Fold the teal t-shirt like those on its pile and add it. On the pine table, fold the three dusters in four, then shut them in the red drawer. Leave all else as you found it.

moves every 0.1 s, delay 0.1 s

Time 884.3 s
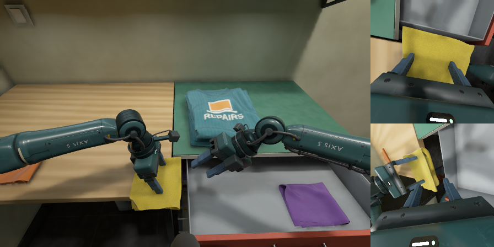C540 R513609330429571501571571500055e612561288 L482622333524597500499500400086e403563298 E500540

L499487501
L497482502
L493479503500500500497
L480476507
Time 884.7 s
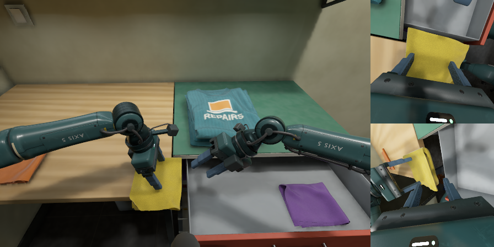C540 R513609330429571501571571500055e612561288 L481616333524597500500500400085e402561299 E500540

L469475511
L465481512
L464489513500499500497
L463494512
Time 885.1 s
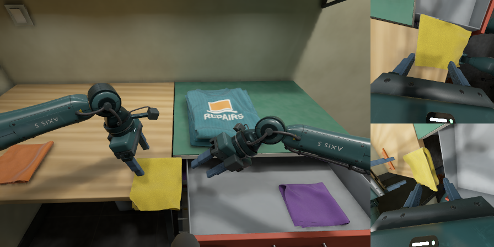C540 R513608330429571501571571500055e612561288 L468607338525597500500500400080e395556295 E500540

L463496512
L461497513500499501500
L461498512
L469499510
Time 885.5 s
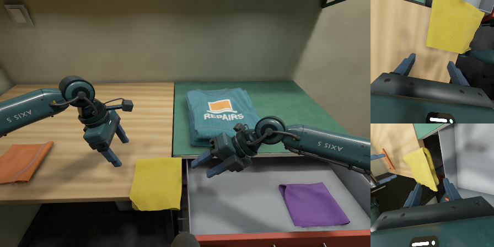C540 R513609330429571501571571500055e612561288 L451605343524597500501500400080e388553289 E500540

L482500506
L492500503
hold
L500500500
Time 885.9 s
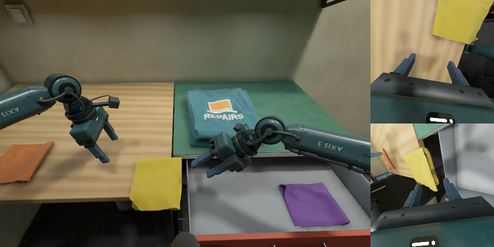C540 R513609330429571501571571500055e612561288 L444604346524597500501500400080e385553286 E500540

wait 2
R497502500500500501500
R493505500500500503504
R487510501500500505500
R482513501499500506505
R482515501499500507500
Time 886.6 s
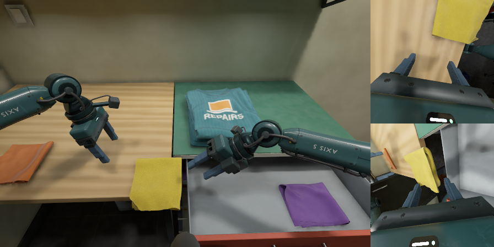C540 R509611330426568501568574500059e610564288 L444604346524597500501500400080e385553286 E500540

R484515501500500507500
R486515501500500506500
R488515501500500505500
R489514500500500505500
